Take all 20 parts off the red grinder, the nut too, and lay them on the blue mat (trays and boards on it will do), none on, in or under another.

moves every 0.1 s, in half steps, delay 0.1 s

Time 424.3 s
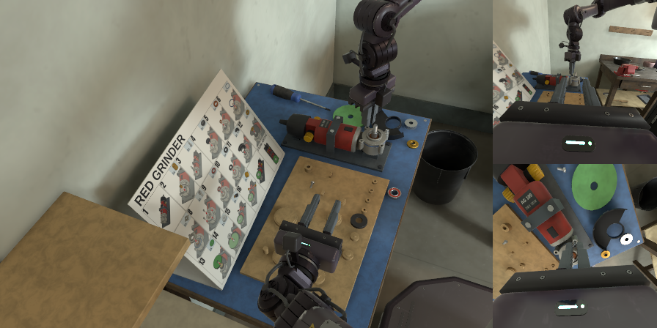C549 R555700451500600500580500560008e615605486 L519673370543500590590500457030e536615262

R451472560510516508500e483482496
R428504584515522509500e467494490
R420528592517524510500
R422544590519524510500
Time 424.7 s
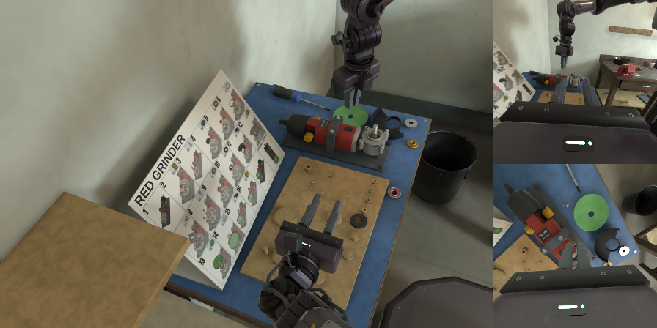C549 R541700467494599510588500548008e609603485 L519673370543500590590500457030e536615262

R428556584519522510500
R439562571517518508500
R456566554512514507500
R475560533507510504500
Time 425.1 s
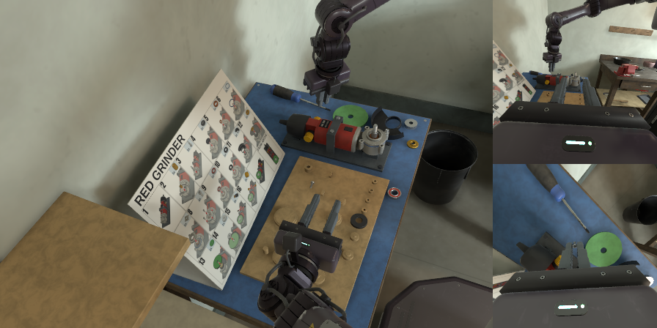C549 R527713483492597522594500535008e598610478 L519673370543500590590500457030e536615262

R491548515
R500536502502500501500
R503524497
R506516492496500499500
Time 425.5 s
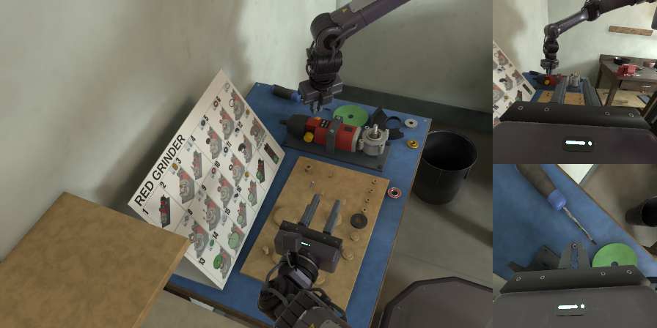C549 R526722485492597524594499533008e595615475 L519673370543500590590500457030e536615262

R507512488487500497500
R507512488480500493500
R506514490473500490500
R504512493475500492500
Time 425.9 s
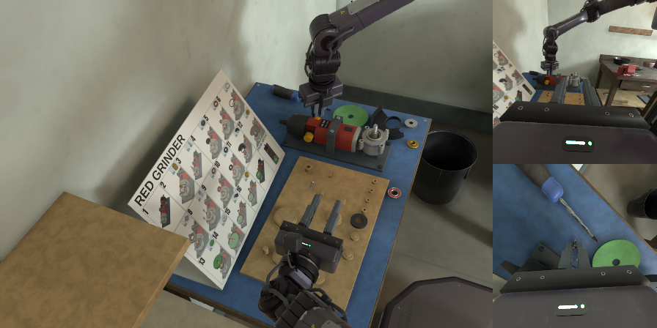C549 R527725482497599510594500533009e593617473 L520673370543500590590500457030e536615262

hold
hold
hold
hold
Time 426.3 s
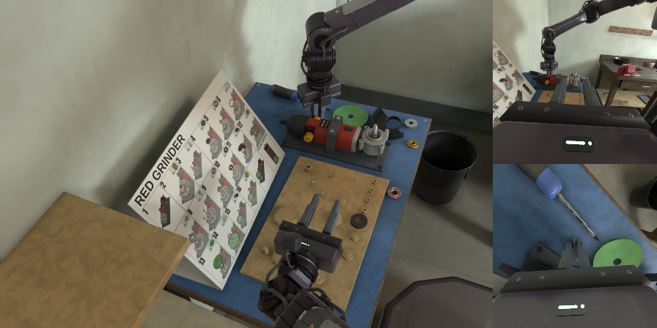C549 R527726482498600505594500533008e592618472 L519673370543500590590500457030e536615262

hold
R502498500500500500510
hold
hold
hold
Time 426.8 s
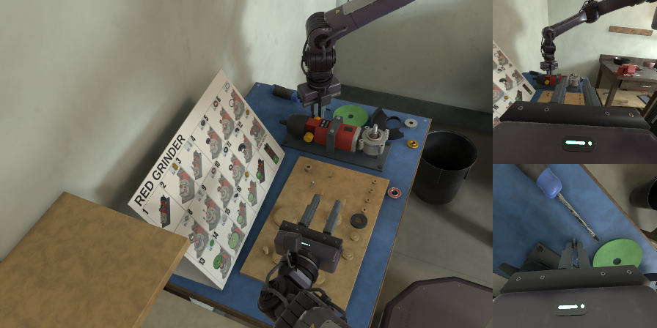C549 R527726482498600505594500533008e592618472 L519673370543500590590500457030e536615262

hold
hold
R504496499
R504476499
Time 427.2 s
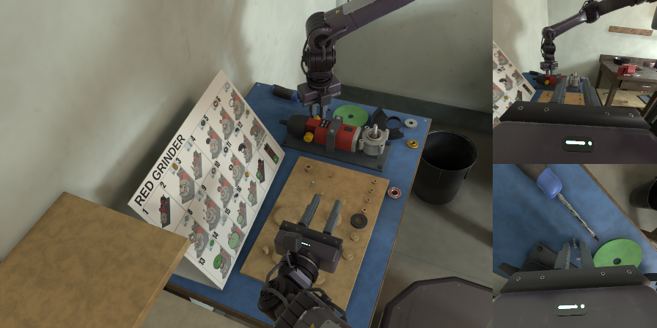C549 R527725482498600505594500533018e592618472 L519673370543500590590500457030e536615262

R507452496500506500500
R522436482498528500500
R543428465498552500500e544470536
R563428447498578500500
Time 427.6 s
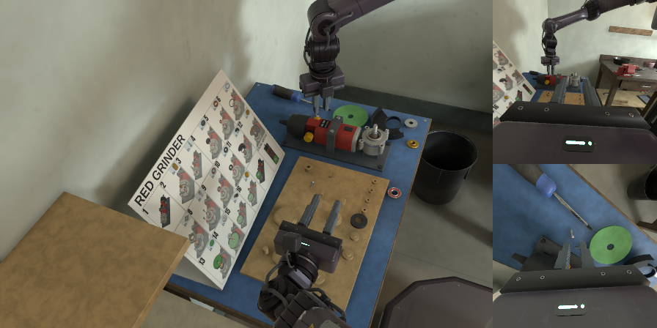C549 R531713478499600505599500513018e599612479 L519673370543500590590500457030e536615262

R575434436498596499500
R577446431496600499500
R577456431496600501500
R579466431496602501500e547500515
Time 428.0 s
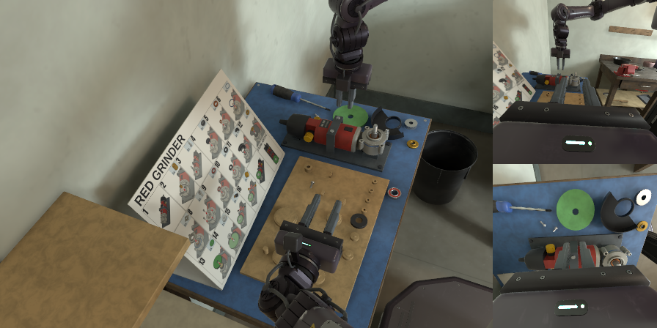C549 R547700464500600503582501443018e614611485 L519673370543500590590500457030e536615262

R577474429496604501500e542498512
R574492432496600501500e529488509
R569510437498592500500e517480508
R549532457498564500500e503486503
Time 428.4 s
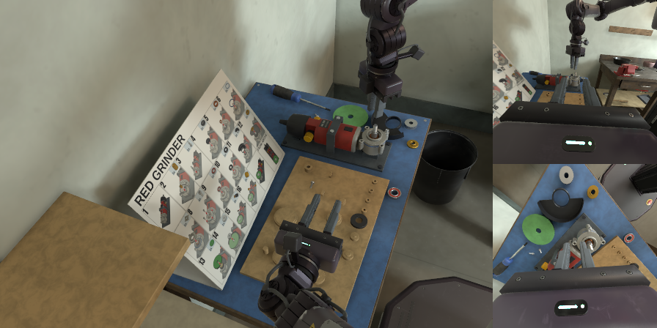C549 R563698449500600501521501402018e621608487 L520673370543500590590500457030e536615262

R527548477498534500500e493502498
R512546491498514499500e493514496
R506534499
R502516500
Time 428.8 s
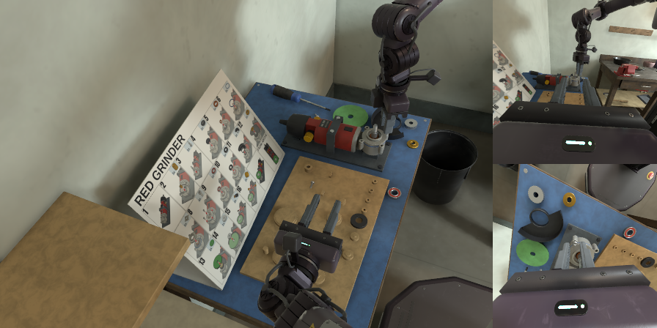C549 R566707446500600500506500400018e620609487 L519673370543500590590500457030e536615263

R502504500
hold
hold
R502500500500500502497
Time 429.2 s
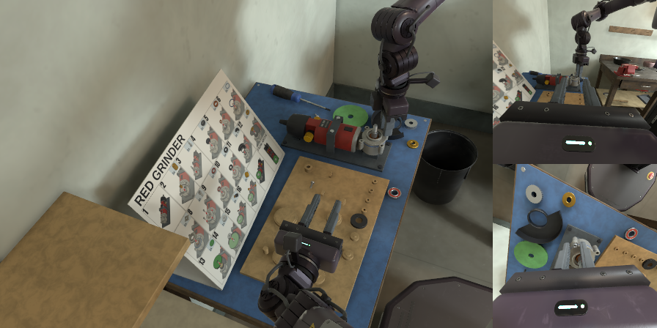C549 R566708446500600500506500400018e620610487 L519673370543500590590500457030e536615263

hold
hold
R502498501500500500496
hold
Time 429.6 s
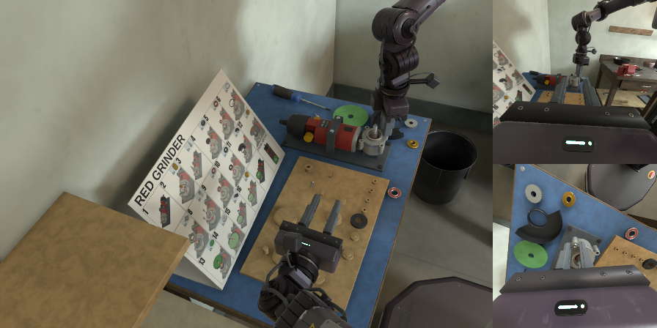C549 R566708446500600500506500400014e621610487 L519673370543500590590500457030e536615263

R502498500500500500497
hold
R502498500500500500497
hold
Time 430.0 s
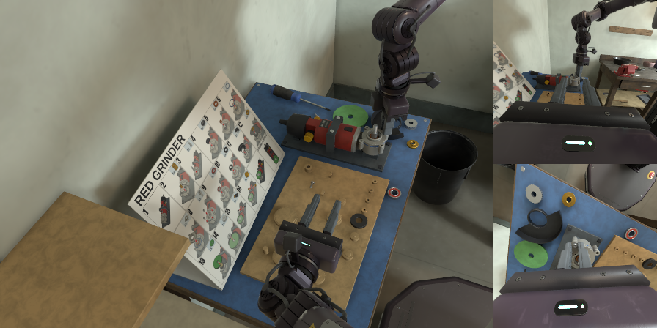C549 R566708446500600500506500400008e621610487 L519673370543500590590500457030e536615263

hold
R502500500500498500500
R502500500500478500500
R502500500500456500500
R501500498500440500500
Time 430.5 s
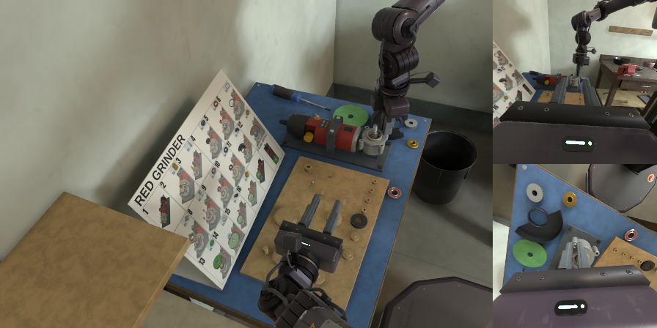C549 R566708446500600500517500402008e620610487 L519673370543500590590500457030e536615263

R501500498500434500500
R502500500500448500500
R502498500500466502500
R502488500500482502500
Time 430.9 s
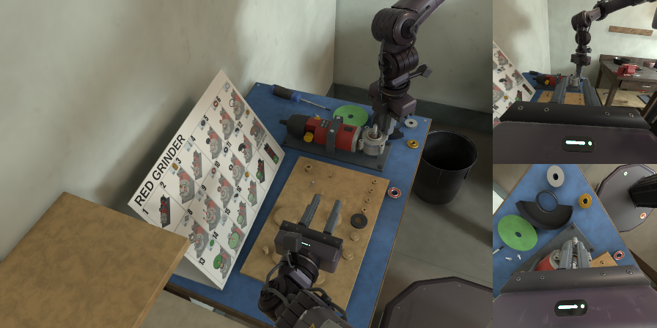C549 R566708446500600500556500417008e620609487 L519673370543500590590500457030e536615263

R502474500500492500500
R501452498500496500500e497476503
R496436493500492500500e486462501
R468444471503464497500e431448487
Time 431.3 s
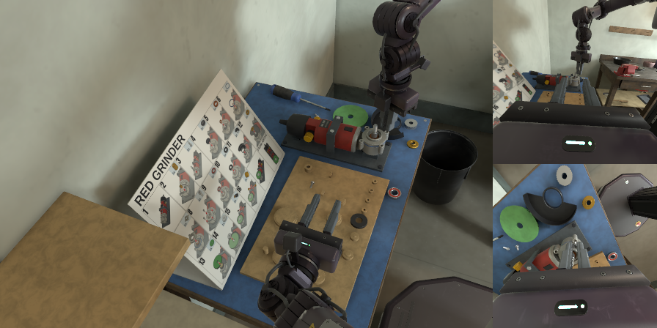C549 R566700445500600500562500422008e620604488 L519673370543500590590500457030e536615262

R439466445507432494500e375438463
R415488433511410493500e350450435
R405504427513402493500
R406514421514400497500
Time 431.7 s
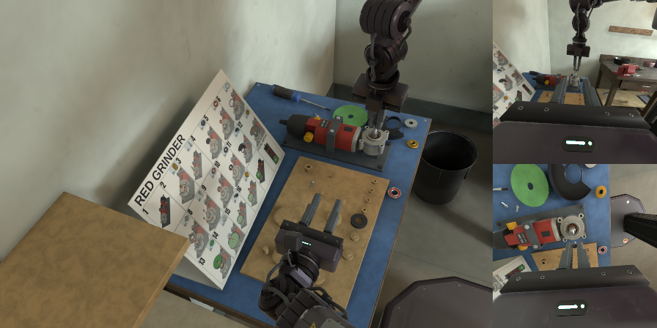C549 R551694434502600507594500465008e591594475 L519673370543500590590500457030e536615263

R408522420513398501500
R409528424513398503500
R407534424512402505500
R407540426510404508500
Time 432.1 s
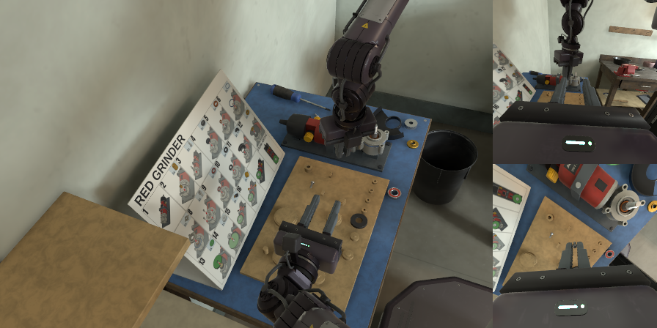C549 R529700416494599516592499540008e571596454 L519673370543500590590500457030e536615262

R412546427509408510500
R427552440504426509500
R448554457502446508500
R474550478500470506500
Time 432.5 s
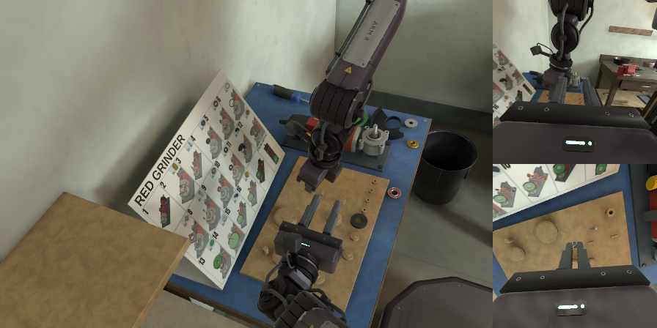C549 R511711402480597513551499586008e564601438 L519673370543500590590500457030e536615262

R494542493499490504500e501544489
R504532501e506540500
R507522502498500500500
R510514499496500493500
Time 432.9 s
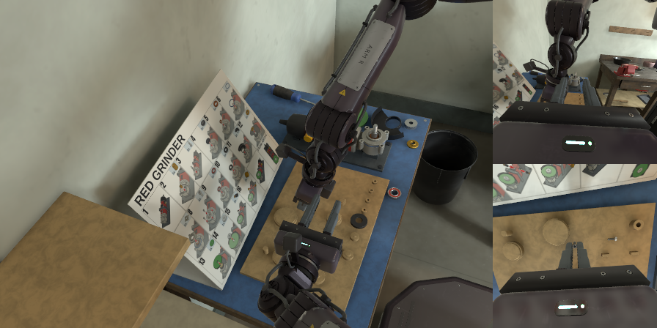C549 R509719400477597511543500590008e565608437 L519673370543500590590500457030e536615262

R514512497492500485500
R515512494488500478500
R514514497487500474500
R508510498491500482500
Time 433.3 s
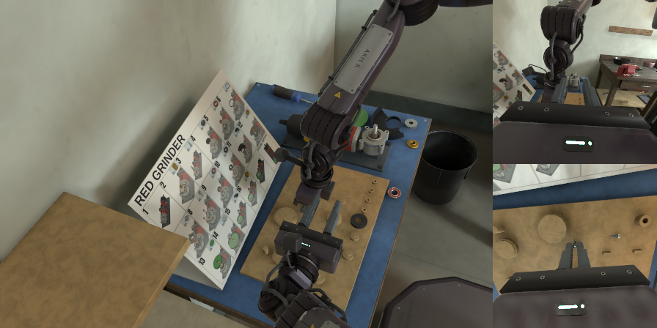C549 R511722399489599505543500590009e565610435 L519673370543500590590500457030e536615262

hold
hold
hold
hold
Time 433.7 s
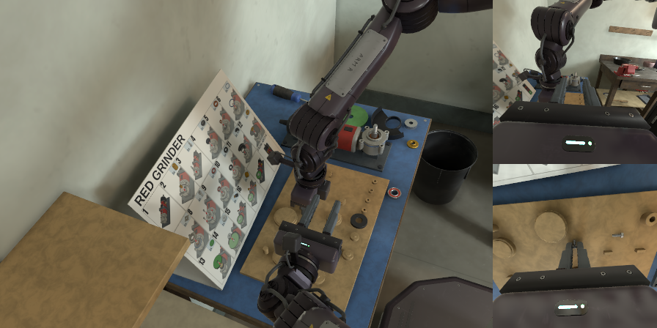C549 R512723398495600502543500590008e565611434 L519673370543500590590500457030e536615262

R502498501500502500511
hold
hold
hold
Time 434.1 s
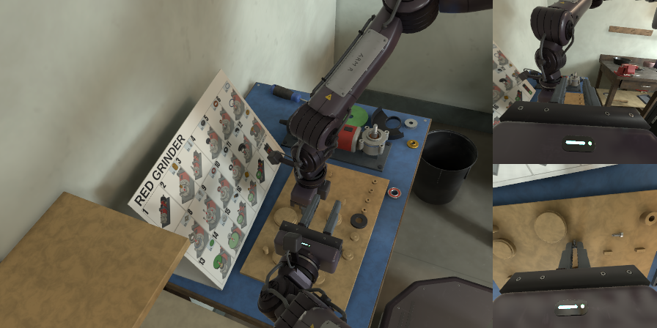C549 R512723399495600502544500590008e565611434 L519673370543500590590500457030e536615262

hold
hold
R502496501
R502484501
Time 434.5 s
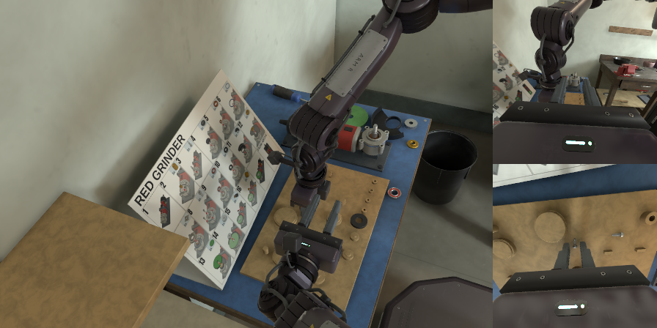C549 R512723398495600502544500590019e565611434 L519673370543500590590500457030e536615262

R502470501
R502466501
R502466501
R504478501
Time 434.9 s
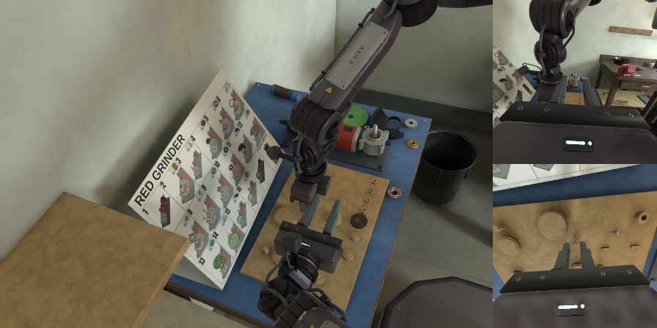C549 R511717399495600502543500590019e565607436 L519673370543500590590500457030e536615262

hold
hold
hold
R506484515500508500513
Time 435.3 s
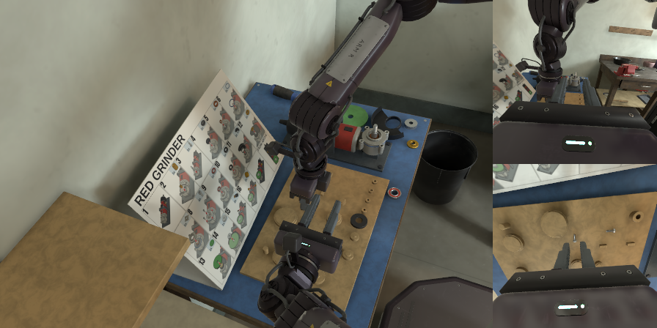C549 R512715399495600502544500590019e565606437 L519673370543500590590500457030e536615262

R511468534500520500500
R514460564498538499500
R521458590498554499500
R523458610500566498500
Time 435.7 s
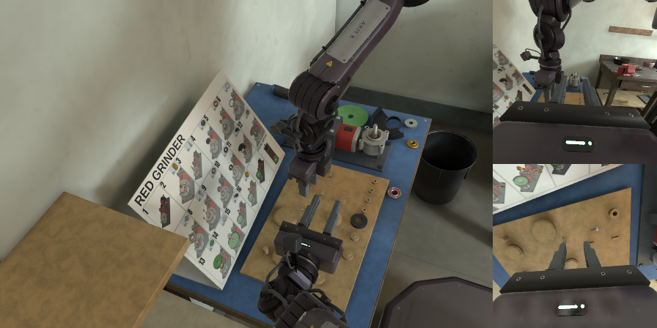C549 R514708411496600503566500575032e569603449 L519673370543500590590500457030e536615262

R525460617498572499500e541482574
R526462619498576499500
R526466621498576499500
R525472624498578499500
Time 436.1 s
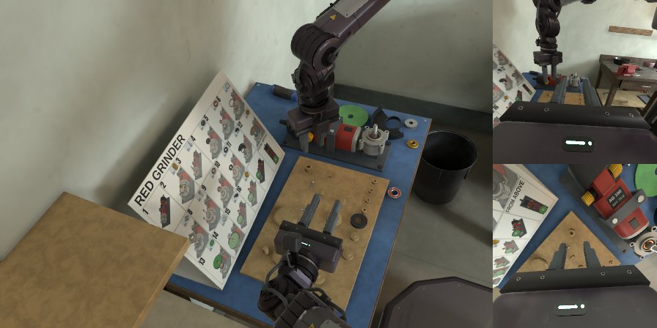C549 R519700438499600502596500527032e581599466 L519673370543500590590500457030e536615262

R527478623498578499500
R527488623498578499500
R523502618498572500500
R519538582498550500500
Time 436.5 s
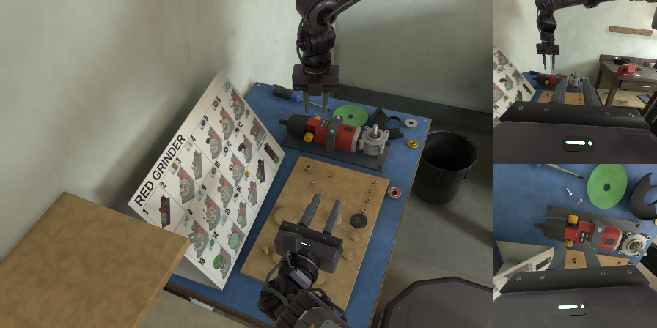C549 R524697465500600500595500469032e592600476 L519673370543500590590500457030e536615262

R511570543500528500500e496532491
R506578515500512500500
R501570504
R502552500
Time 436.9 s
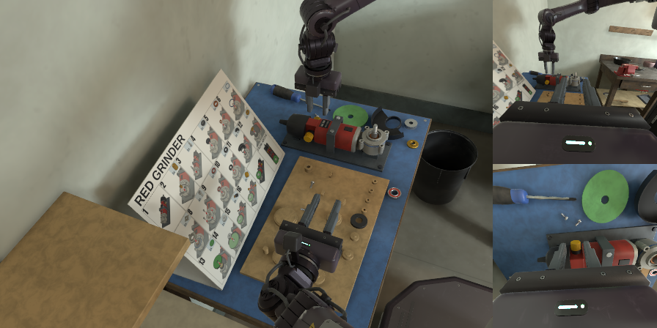C549 R525713471501600499590499457032e591608474 L519673370543500590590500457030e536615262

R503532497
R504514499
hold
hold
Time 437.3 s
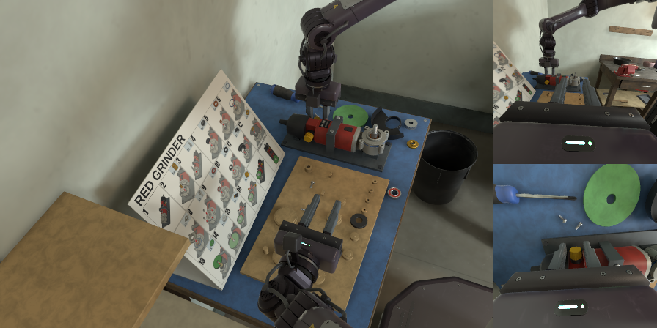C549 R525717470500600500590500457032e590611473 L519673370543500590590500457030e536615262

hold
R502498500500500500467
hold
hold
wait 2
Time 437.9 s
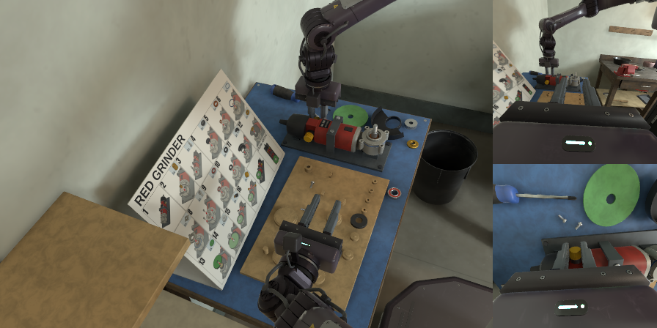C549 R525717470500600500590499457021e590611472 L519673370543500590590500457030e536615262

hold
R506498507
R511498518
R514492523500500502500
R517482527
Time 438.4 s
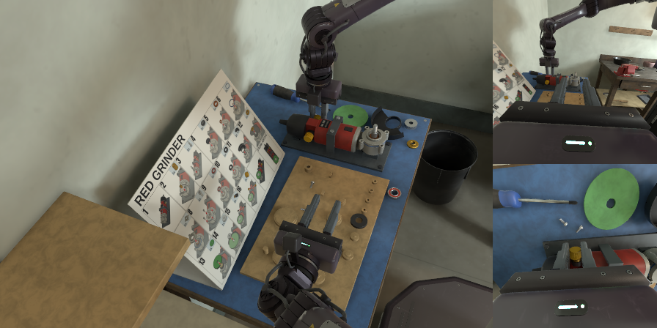C549 R527717474500600500590500457021e592610474 L519673370543500590590500457030e536615262

R513456517
R505422503500498500500
R490420469500486500500
R471446425500468498500
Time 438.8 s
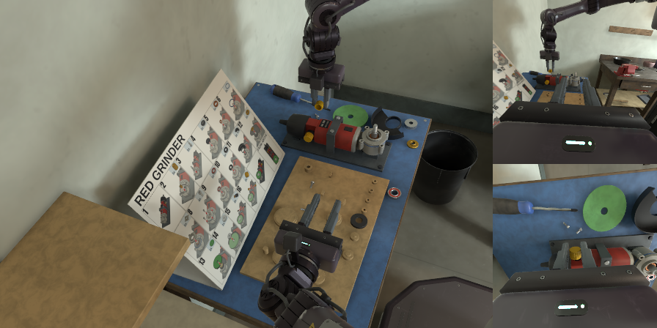C549 R527704473499600500592501461021e595603478 L520673370543500590590500457030e536615262

R456478391501454498500e437484454
R449502381502450500500
R450518383500450500500
R452528384498450500500
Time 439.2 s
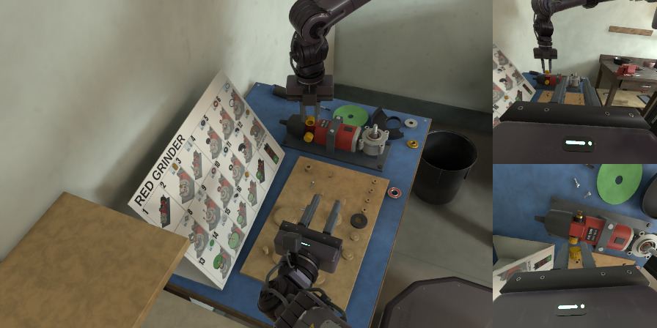C549 R516703449500600500600500497021e581602466 L519673370543500590590500457030e536615262

R456538391498452500500
R460550399500456502500
R467554420500466502500
R481558451500478502500
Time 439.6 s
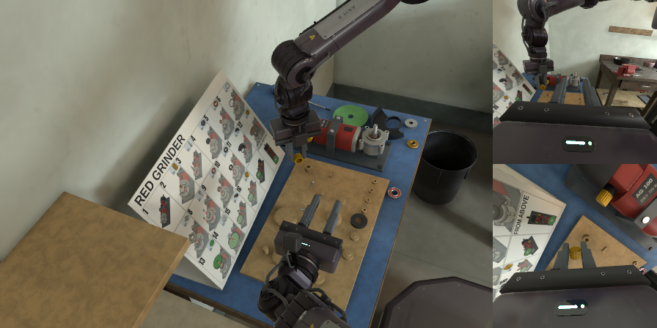C549 R507713427501600500596499529021e569609447 L519673370543500590590500457030e536615262

R493552479500490502500
R501538496
R504522501
hold
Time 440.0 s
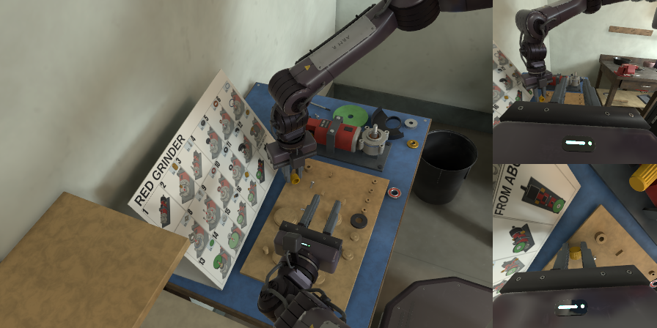C549 R505722424500600500594500533021e568615440 L519673370543500590590500457030e536615262

hold
hold
hold
R502498501500500500511
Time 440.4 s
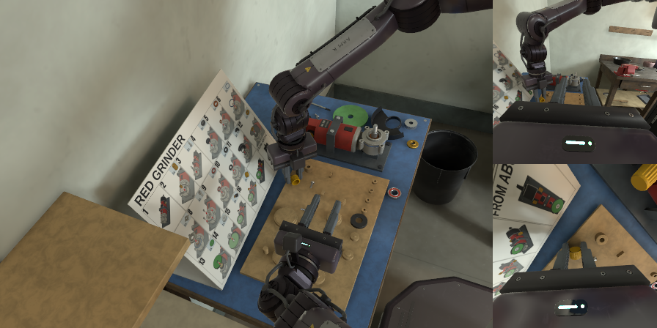C549 R505723424500600501594500533021e568615440 L519673370543500590590500457030e536615262

hold
hold
hold
hold
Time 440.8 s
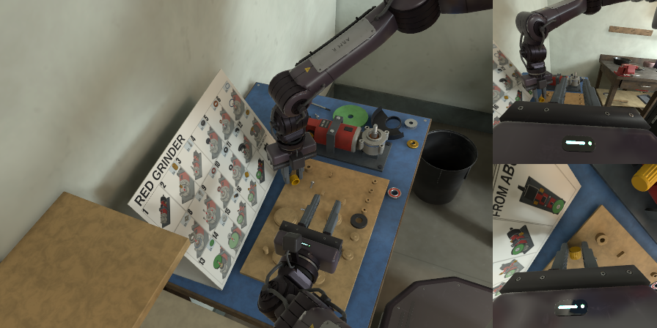C549 R505723424500600501594500533032e568615440 L519673370543500590590500457030e536615262

hold
R504486501
R504464501
R509438512498504500500
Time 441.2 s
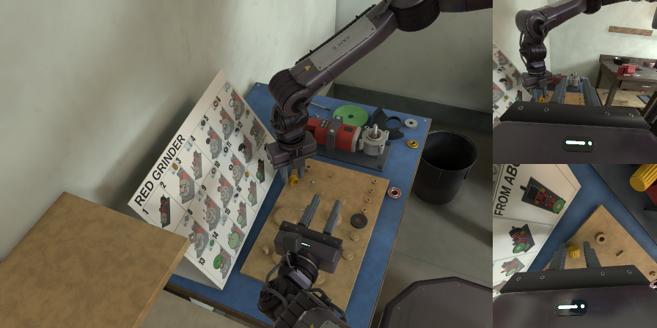C549 R505721424500600501594500533032e568615440 L519673370543500590590500457030e536615262

R519420534500514500500e514450556
R530418563500530500500e528448571
R542430586500542500500e540460579
R549446603498550499500
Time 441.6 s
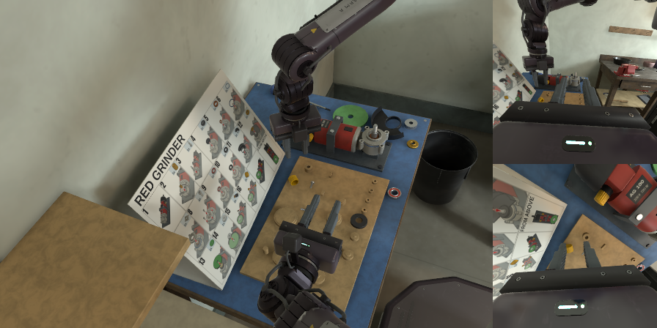C549 R510703436499600501599501513032e575602459 L519673370543500590590500457030e536615262

R553458611498554499500
R552472615500554500500
R554488614500556500500
R547516595500548498500
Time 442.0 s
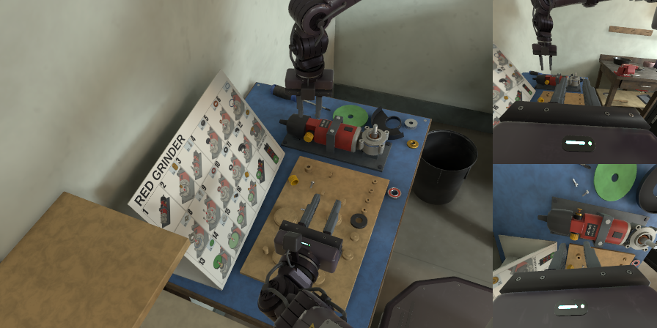C549 R520697458499600500597501477032e586600471 L519673370543500590590500457030e536615262

R533554564500530498500
R517574533500516500500
R505574513e485534483
R502558501
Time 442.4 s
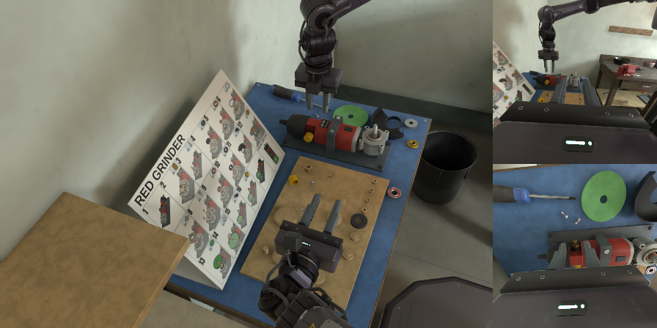C549 R525711471500600499590500457032e592607475 L519673370543500590590500457030e536615262

R501540498
R504522499
hold
hold
